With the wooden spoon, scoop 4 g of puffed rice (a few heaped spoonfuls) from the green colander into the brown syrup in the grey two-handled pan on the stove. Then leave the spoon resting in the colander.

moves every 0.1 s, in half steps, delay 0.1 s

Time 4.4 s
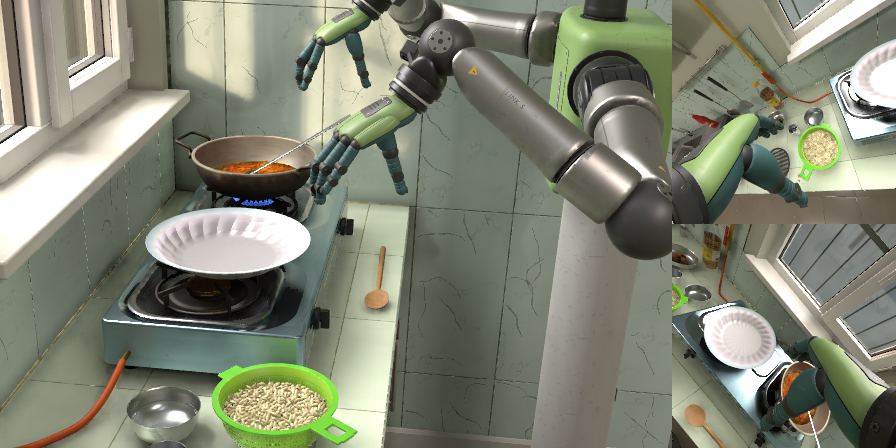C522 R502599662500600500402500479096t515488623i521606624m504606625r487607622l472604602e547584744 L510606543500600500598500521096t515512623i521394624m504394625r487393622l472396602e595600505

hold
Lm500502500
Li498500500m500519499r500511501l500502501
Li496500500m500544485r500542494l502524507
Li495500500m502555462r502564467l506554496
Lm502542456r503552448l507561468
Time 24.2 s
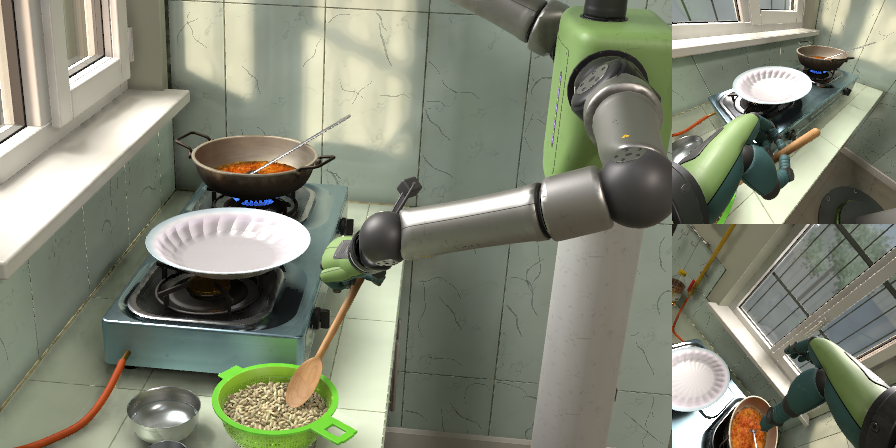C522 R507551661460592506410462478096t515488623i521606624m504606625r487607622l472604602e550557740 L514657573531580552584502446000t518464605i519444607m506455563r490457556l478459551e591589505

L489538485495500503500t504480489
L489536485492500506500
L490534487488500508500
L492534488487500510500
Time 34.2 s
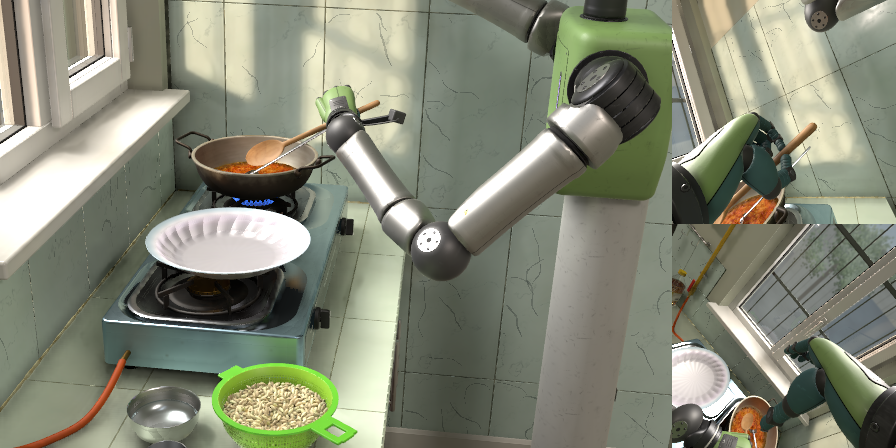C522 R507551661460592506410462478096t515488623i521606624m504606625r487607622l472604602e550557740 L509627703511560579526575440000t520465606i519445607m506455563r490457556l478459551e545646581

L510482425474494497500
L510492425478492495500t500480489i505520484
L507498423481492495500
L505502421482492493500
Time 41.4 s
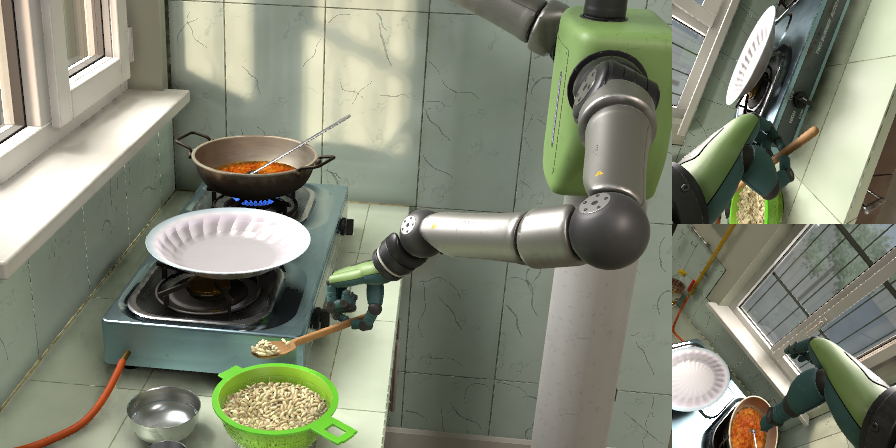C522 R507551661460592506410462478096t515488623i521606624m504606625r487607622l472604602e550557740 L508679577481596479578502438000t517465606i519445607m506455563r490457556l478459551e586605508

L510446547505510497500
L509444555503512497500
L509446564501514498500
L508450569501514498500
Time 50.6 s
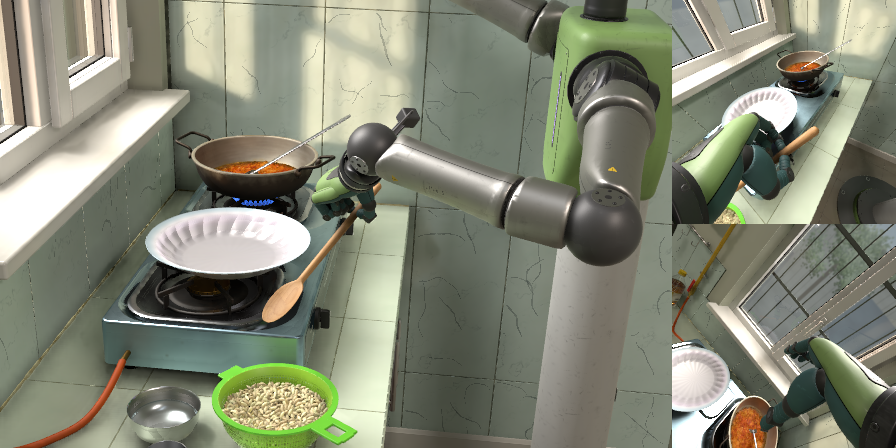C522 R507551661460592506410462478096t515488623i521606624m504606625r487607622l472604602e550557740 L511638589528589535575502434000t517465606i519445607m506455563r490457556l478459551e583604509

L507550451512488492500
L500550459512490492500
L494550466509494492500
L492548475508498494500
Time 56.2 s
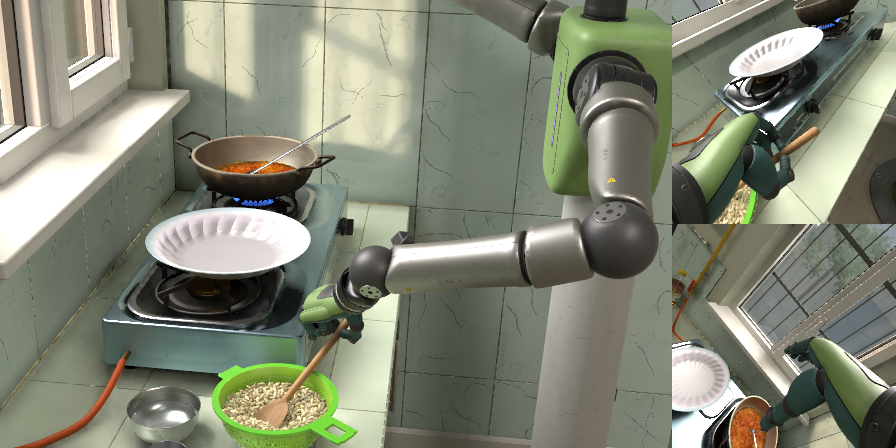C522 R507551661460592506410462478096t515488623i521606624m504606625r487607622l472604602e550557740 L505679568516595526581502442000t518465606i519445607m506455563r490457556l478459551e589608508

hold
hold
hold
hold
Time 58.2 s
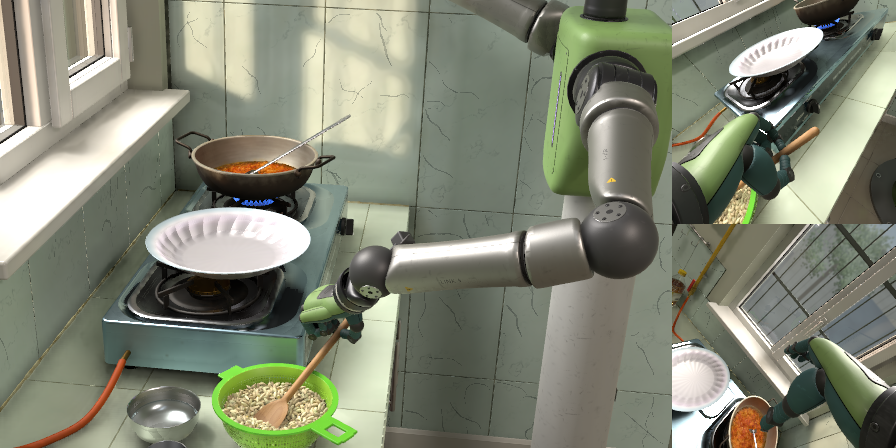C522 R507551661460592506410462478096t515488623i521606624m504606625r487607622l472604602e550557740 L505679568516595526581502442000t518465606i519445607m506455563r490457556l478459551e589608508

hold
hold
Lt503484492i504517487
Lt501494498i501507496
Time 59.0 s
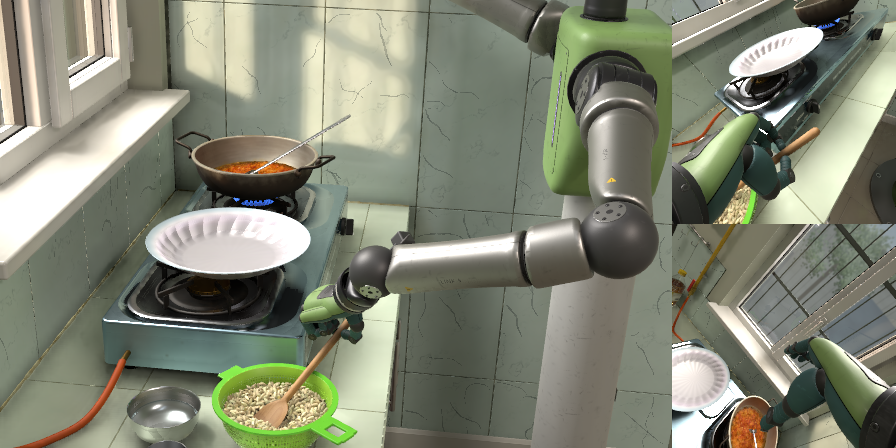C522 R507551661460592506410462478096t515488623i521606624m504606625r487607622l472604602e550557740 L505679568516595526581502442003t518467607i518443608m506455563r490457556l478459551e589608508

Lt500505500i499495499m500500501r500500501l500500501
Lt499511499i498487499m500501505r500501502l500500503
Lt499514501i498484500m500501506r500502506l500501503
Lt499510501m500500506r500501504l501502505
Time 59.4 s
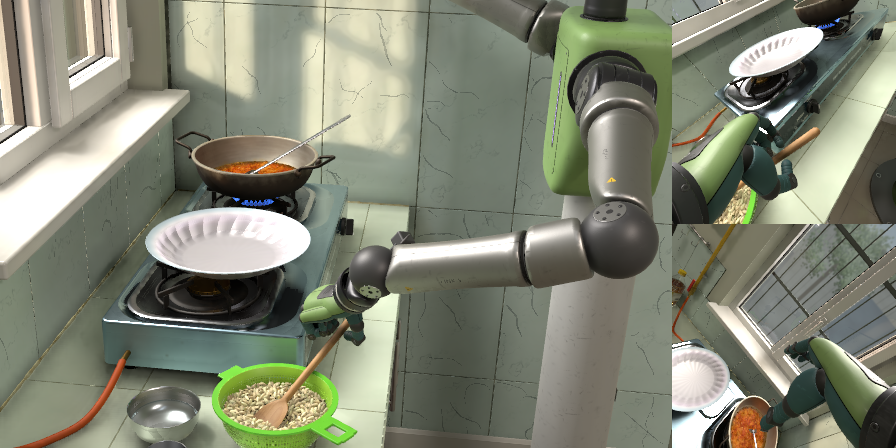C522 R507551661460592506410462478096t515488623i521606624m504606625r487607622l472604602e550557740 L505679568516595526581502442015t517475606i517434607m506456565r490458558l478459553e589608508

Lt499504500m500500506l501501503
Lm500500505r500502503l500500503
Lm500501504r500502503l500500502
Lm500500502r500501503
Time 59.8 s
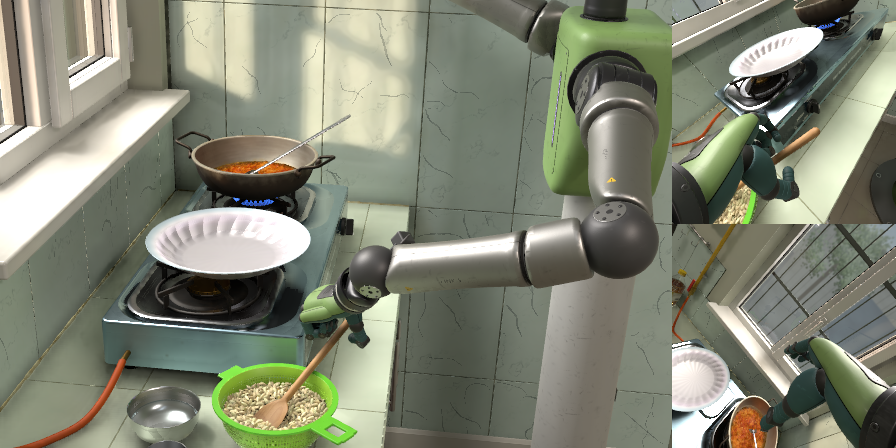C522 R507551661460592506410462478096t515488623i521606624m504606625r487607622l472604602e550557740 L505679568516595526581502442026t516482607i516425607m506456573r490460563l478460557e589608508

Lr500500502l501500501
Ll501500501
Lr500499501
hold
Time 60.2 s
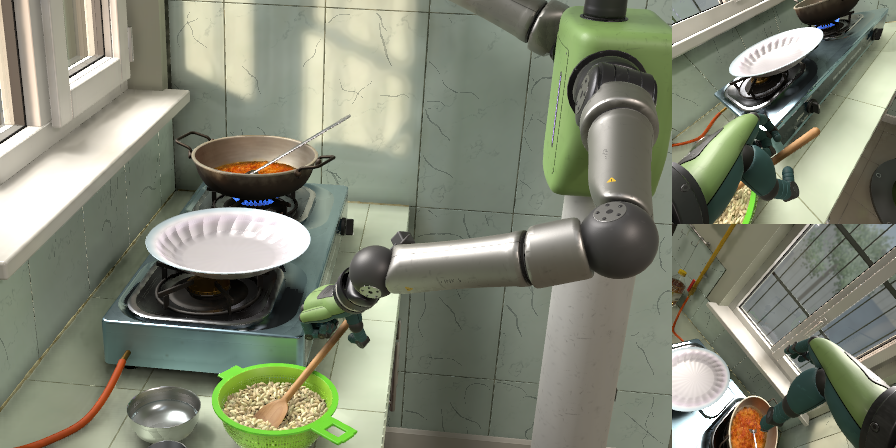C522 R507551661460592506410462478096t515488623i521606624m504606625r487607622l472604602e550557740 L505679568516595526581502442026t516481607i516425607m506456574r490460565l479460559e589608508

Ll500501501
L498494499
L498488496
L497476495
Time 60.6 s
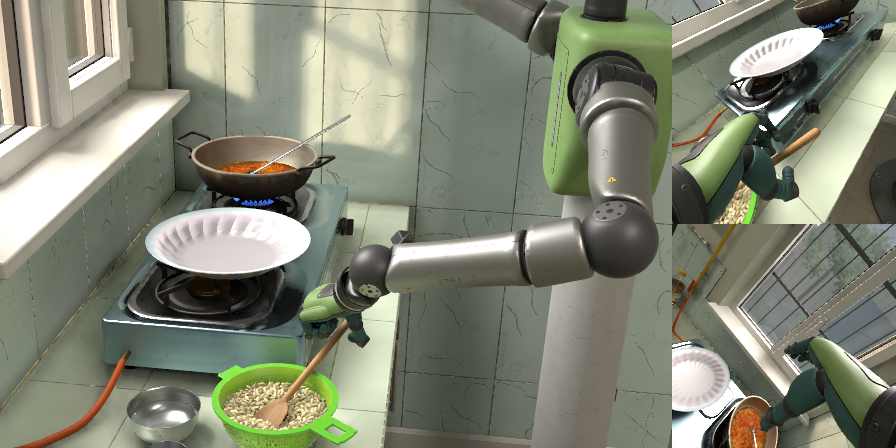C522 R507551661460592506410462478096t515488623i521606624m504606625r487607622l472604602e550557740 L505679568516595526581502442026t516481607i516425607m506456574r490460566l479461560e589608508

L498466493
L504452495499502502500
L513442500496502502500
L526436509495500503500
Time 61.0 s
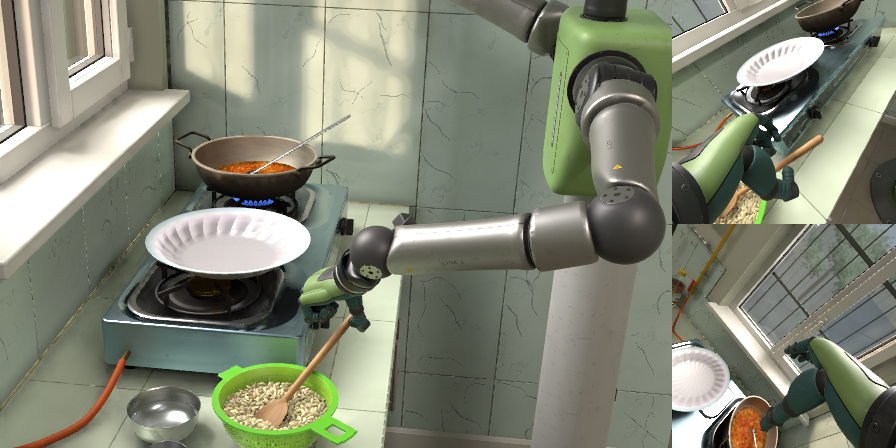C522 R507551661460592506410462478096t515488623i521606624m504606625r487607622l472604602e550557740 L505670567515596525581502441026t516481607i516425607m506456574r490460566l479461560e589602507

L537430515493500505500
L546426520492500506500
L549426522492500506500
L547434521492500506500e526398509
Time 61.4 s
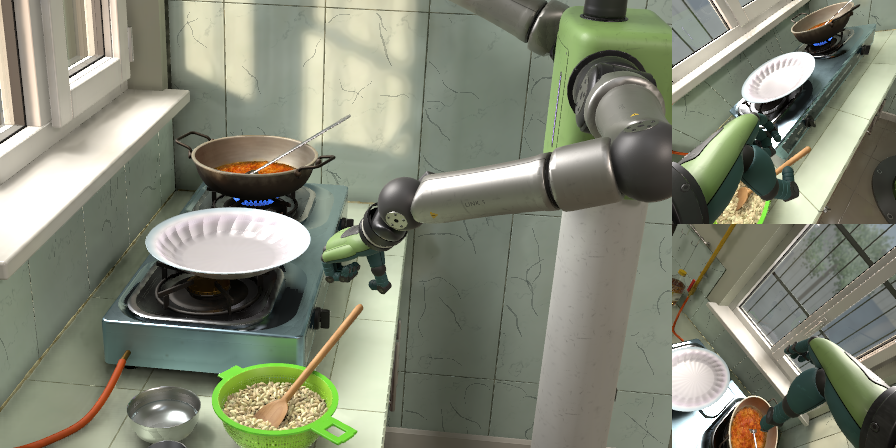C522 R507551661460592506410462478096t515488623i521606624m504606625r487607622l472604602e550557740 L513654570511598519581503441026t516481607i516425607m506456574r490460566l479461560e593581504

L540442518493500505500e528420513
L528458513496500502500
L516474508497500500500
L507488504
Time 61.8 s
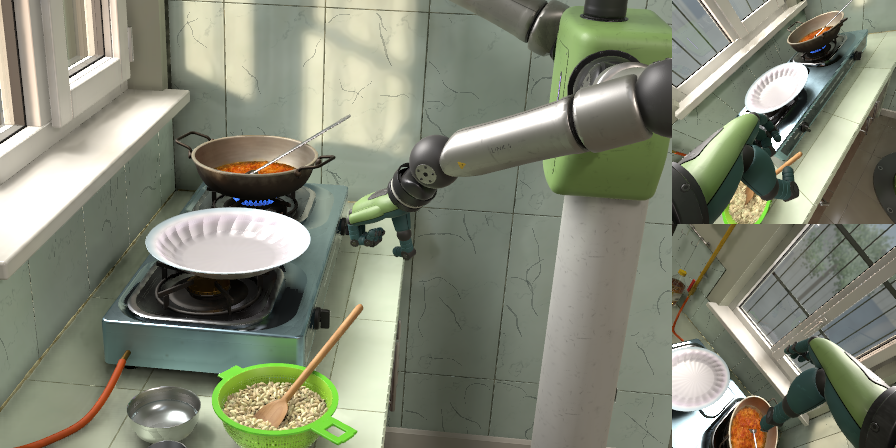C522 R507551661460592506410462478096t515488623i521606624m504606625r487607622l472604602e550557740 L521643573508599514581502441026t516481607i516425607m506456574r490460566l479461560e599562507

hold
L500500500
hold
hold
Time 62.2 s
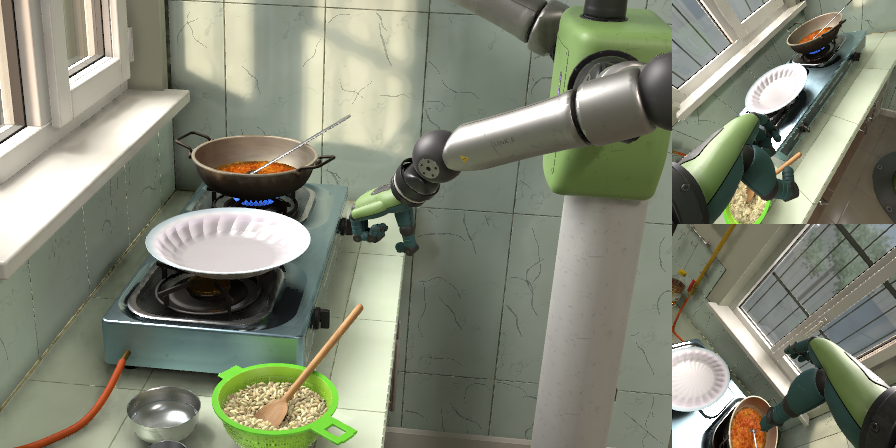C522 R507551661460592506410462478096t515488623i521606624m504606625r487607622l472604602e550557740 L522642573508599514581502441026t516481607i516425607m506456574r490460566l479461560e599560508

hold
hold
hold
hold
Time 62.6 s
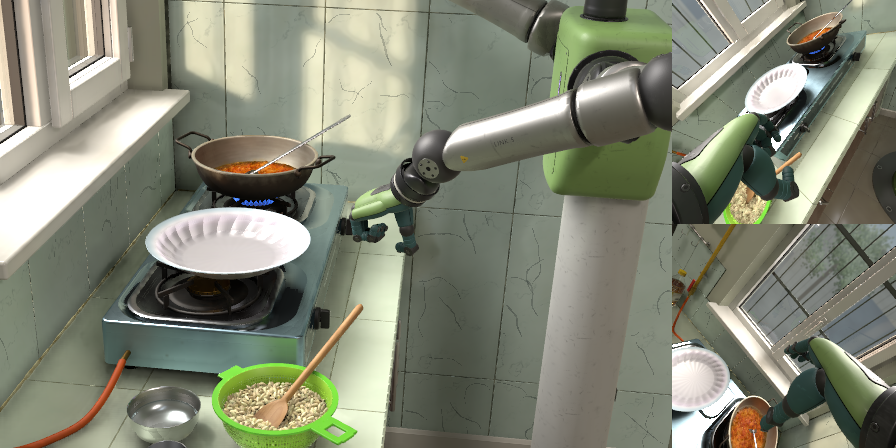C522 R507551661460592506410462478096t515488623i521606624m504606625r487607622l472604602e550557740 L522642573508599514581502441026t516481607i516425607m506456574r490460566l479461560e599560507

hold
hold
hold
hold
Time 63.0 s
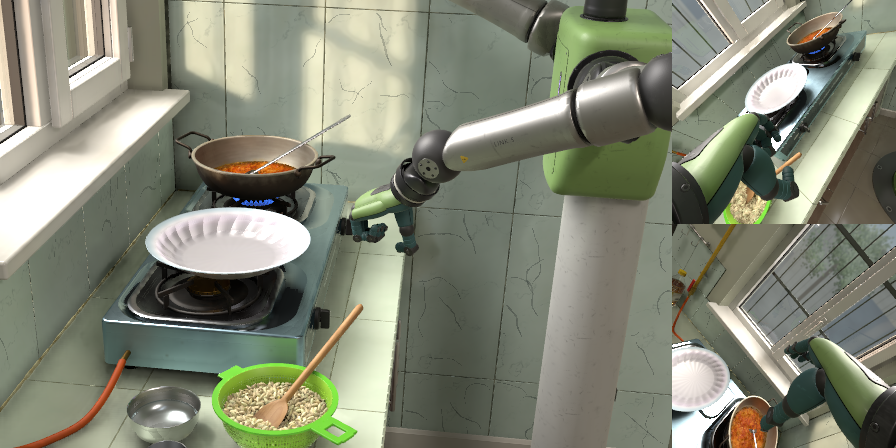C522 R507551661460592506410462478096t515488623i521606624m504606625r487607622l472604602e550557740 L522642573508599514581502441026t516481607i516425607m506456574r490460566l479461560e599560507

hold
hold
hold
hold
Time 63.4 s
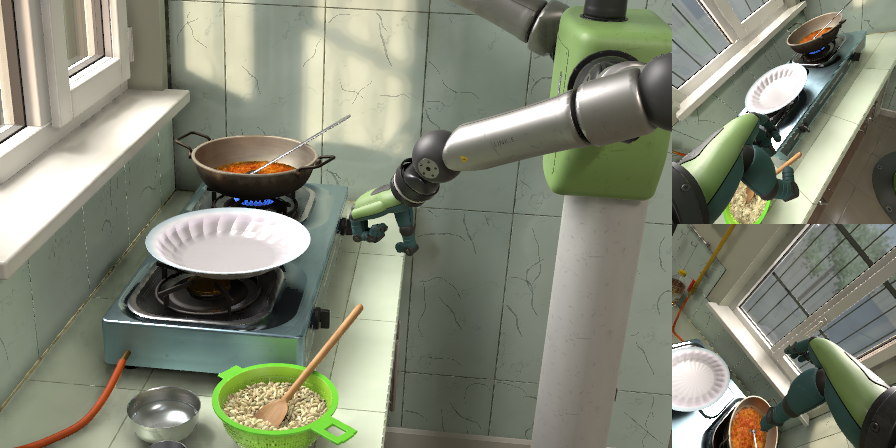C522 R507551661460592506410462478096t515488623i521606624m504606625r487607622l472604602e550557740 L522642573508599514581502441026t516481607i516425607m506456574r490460566l479461560e599560507

hold
hold
hold
hold
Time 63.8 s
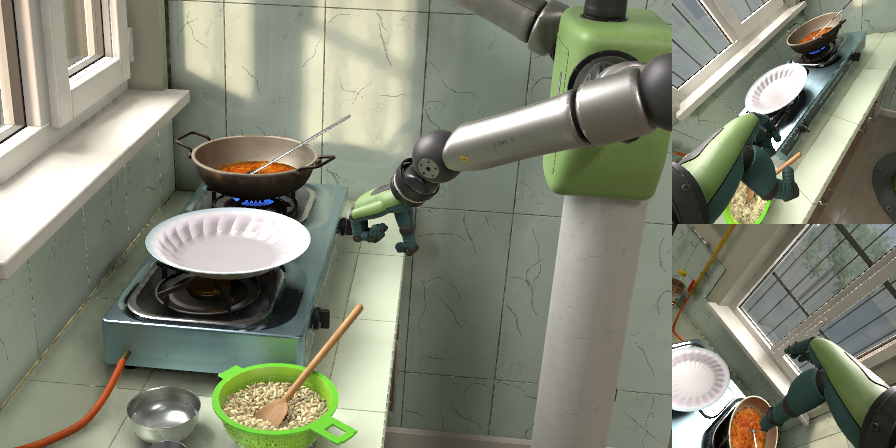C522 R507551661460592506410462478096t515488623i521606624m504606625r487607622l472604602e550557740 L522642573508599514581502441026t516481607i516425607m506456574r490460566l479461560e599560507

hold
hold
hold
hold
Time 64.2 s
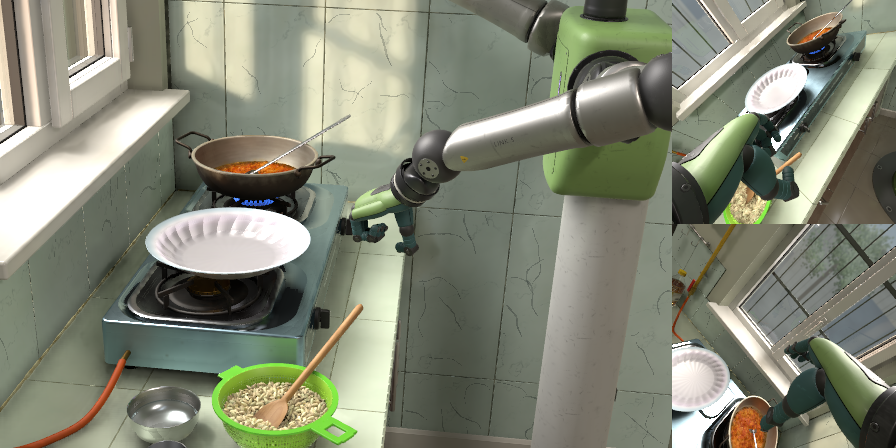C522 R507551661460592506410462478096t515488623i521606624m504606625r487607622l472604602e550557740 L522642573508599514581502441026t516481607i516425607m506456574r490460566l479461560e599560507

done
